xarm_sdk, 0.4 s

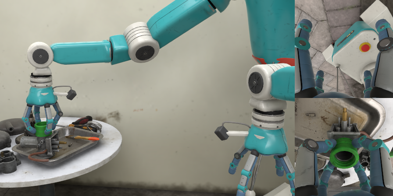R 538 -592 89, 4 -3 -100, 100 1 4, 40, tips 0 -27 122, 27 0 122, 0 27 122, -26 0 122. L 287 -40 67, 0 0 -100, 0 -100 0, 126, tips 0 73 123, 73 0 123, 0 -73 123, -73 0 123. Camera 831 262 396, -60 -76 -25, -78 62 0
right.set_servo_cartesian([538.4, -592.3, 88.9, 177.9, 1.6, 90.6])
right.set_gripper_position(271)
right.move_thumb(0.0, -26.5, 122.4)
right.move_index(27.3, 0.0, 121.7)
right.move_middle(0.0, 27.1, 122.0)
right.move_ring(-26.3, 0.0, 121.9)
left.set_servo_cartesian([287.2, -39.8, 66.6, -179.7, 0.1, 0.1])
left.set_gripper_position(850)
left.move_thumb(0.0, 72.7, 123.1)
left.move_index(72.8, 0.0, 123.1)
left.move_middle(0.0, -72.8, 123.1)
left.move_ring(-72.8, 0.0, 123.1)

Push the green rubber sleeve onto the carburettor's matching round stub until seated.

right.set_servo_cartesian([537.7, -592.5, 93.2, 177.8, 1.7, 90.5])
right.set_gripper_position(172)
right.move_thumb(0.0, -9.8, 115.5)
right.move_index(3.7, -1.0, 112.0)
right.move_middle(1.0, 2.9, 111.5)
right.move_ring(-3.3, 0.0, 111.7)
left.set_servo_cartesian([287.6, -40.0, 67.0, -179.7, 0.1, 0.1])
